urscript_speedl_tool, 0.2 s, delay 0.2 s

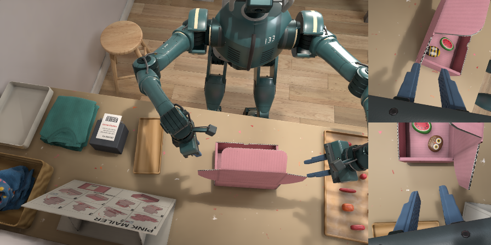R -20 891 342, 26 96 -1, 15 -6 -99, 30. L 325 875 261, -58 81 6, -8 -13 99, 30. Base. Camera 1114, -6 90 44, 100 7 0

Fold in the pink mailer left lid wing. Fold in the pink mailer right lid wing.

speedl(in_tool([-0.002, 0.109, -0.019, -0.04, 0.12, 0.46]), a=5) # right
rq_move(185) # right
speedl(in_tool([-0.012, -0.023, -0.004, 0.08, -0.48, 0.38]), a=5) # left
rq_move(186) # left
set_base([0.000, 0.000, 0.00])
